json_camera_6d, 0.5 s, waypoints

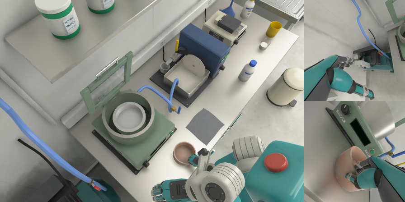R 201 325 1150, -15 34 93, -73 -67 13, 0, tips 12 25 81, 15 35 83, 3 31 79, -9 30 80, -18 32 72. L 45 208 509, 0 46 89, 100 -5 2, 63, tips 10 8 81, 14 -69 82, 3 -70 83, -8 -70 80, -19 -69 68. Camera 1209, 0 -46 -89
{"right": {"position": [0.201, 0.325, 1.150], "rotation": [-0.667, 0.659, -0.347, -0.730, -0.672, 0.126], "gripper": 0.000, "thumb": [0.012, 0.025, 0.081], "index": [0.015, 0.035, 0.083], "middle": [0.003, 0.031, 0.079], "ring": [-0.009, 0.030, 0.080], "little": [-0.018, 0.032, 0.072]}, "left": {"position": [0.045, 0.208, 0.509], "rotation": [-0.058, -0.884, 0.464, 0.998, -0.052, 0.025], "gripper": 0.063, "thumb": [0.010, 0.008, 0.081], "index": [0.014, -0.069, 0.082], "middle": [0.003, -0.070, 0.083], "ring": [-0.008, -0.070, 0.080], "little": [-0.019, -0.069, 0.068]}}

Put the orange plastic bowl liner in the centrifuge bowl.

{"right": {"position": [0.188, 0.299, 1.098], "rotation": [-0.685, 0.645, -0.337, -0.714, -0.688, 0.135], "gripper": 0.000, "thumb": [0.011, 0.046, 0.070], "index": [0.012, 0.020, 0.075], "middle": [0.003, 0.030, 0.079], "ring": [-0.007, 0.026, 0.079], "little": [-0.018, 0.031, 0.071]}, "left": {"position": [0.045, 0.208, 0.509], "rotation": [-0.058, -0.884, 0.464, 0.998, -0.052, 0.025], "gripper": 0.063, "thumb": [0.010, 0.008, 0.081], "index": [0.014, -0.069, 0.082], "middle": [0.003, -0.070, 0.083], "ring": [-0.008, -0.070, 0.080], "little": [-0.019, -0.069, 0.068]}}
